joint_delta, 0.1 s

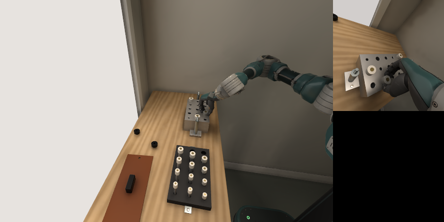R joints 91 69 -91 123 -126 97 -81, 487 -301 944, -1 -1 -100, 68 -74 0, 23, tips 15 26 125, 24 64 126, 7 64 126, -10 43 56, -22 42 51. Torso joints 638. Base. Camera 583 391 1439, 13 -80 -59, -99 -15 -1

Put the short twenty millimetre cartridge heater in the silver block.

R510499508499512511493503t500498500i500502500m500502500r500500500l500500500
